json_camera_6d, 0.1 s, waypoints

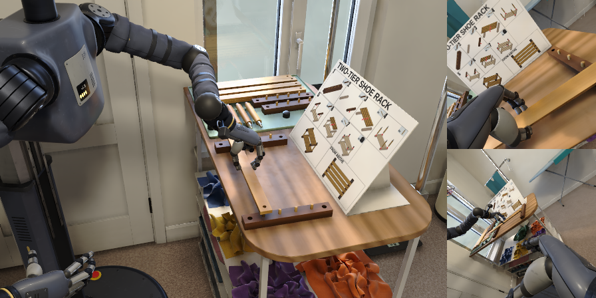R -340 225 942, -8 -32 94, 99 9 11, 96, tips 15 -12 123, 21 106 124, 4 106 125, -13 107 122, -28 104 102. L 69 46 1294, 2 84 54, -98 13 -17, 28, tips 15 -21 124, 24 -64 126, 7 -65 125, -10 -43 56, -22 -41 51. Base. Camera 806, -1 -84 -55
{"right": {"position": [-0.340, 0.225, 0.942], "rotation": [0.118, -0.942, -0.313, 0.990, 0.086, 0.115], "gripper": 0.096, "thumb": [0.015, -0.012, 0.123], "index": [0.021, 0.106, 0.124], "middle": [0.004, 0.106, 0.125], "ring": [-0.013, 0.107, 0.122], "little": [-0.028, 0.104, 0.102]}, "left": {"position": [0.069, 0.046, 1.294], "rotation": [0.215, 0.528, -0.822, -0.976, 0.132, -0.170], "gripper": 0.028, "thumb": [0.015, -0.021, 0.124], "index": [0.024, -0.064, 0.126], "middle": [0.007, -0.065, 0.125], "ring": [-0.010, -0.043, 0.056], "little": [-0.022, -0.041, 0.051]}, "base": [0.000, 0.000, 0.000]}

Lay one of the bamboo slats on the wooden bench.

{"right": {"position": [-0.339, 0.225, 0.942], "rotation": [0.120, -0.945, -0.306, 0.989, 0.086, 0.120], "gripper": 0.096, "thumb": [0.015, -0.012, 0.123], "index": [0.021, 0.106, 0.124], "middle": [0.004, 0.106, 0.125], "ring": [-0.013, 0.107, 0.122], "little": [-0.028, 0.104, 0.102]}, "left": {"position": [0.069, 0.046, 1.294], "rotation": [0.217, 0.531, -0.819, -0.976, 0.132, -0.173], "gripper": 0.014, "thumb": [0.016, -0.030, 0.123], "index": [0.023, -0.060, 0.124], "middle": [0.006, -0.062, 0.124], "ring": [-0.010, -0.041, 0.057], "little": [-0.021, -0.041, 0.051]}, "base": [0.000, 0.000, 0.000]}
